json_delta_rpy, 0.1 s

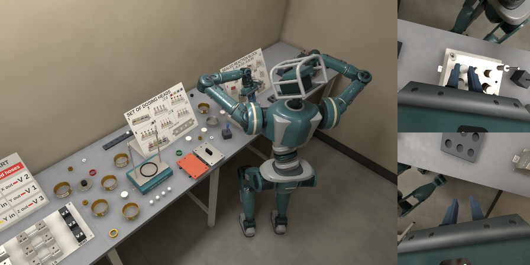R 400 -238 1005, 0 0 -100, 91 -42 0, 27. L 314 119 943, -37 -29 -88, -60 80 -1, 19. Base. Camera -1059 616 2094, 70 -7 -71, -10 -99 0

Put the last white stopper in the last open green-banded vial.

{"left": {"position": {"x": 0.0, "y": -0.1, "z": -2.1}, "grip": 0.11}}
